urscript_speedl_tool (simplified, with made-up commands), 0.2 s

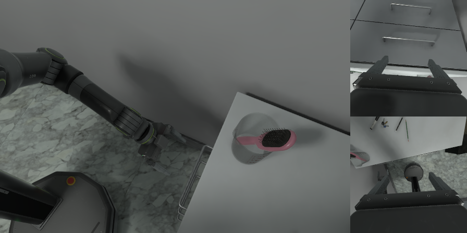R -22 453 -102, 0 100 0, -52 0 -85, 110. L 3 1005 281, 64 71 -29, 41 0 91, 110. Camera 1219, 1 92 39, 100 -1 0

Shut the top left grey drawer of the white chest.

halt
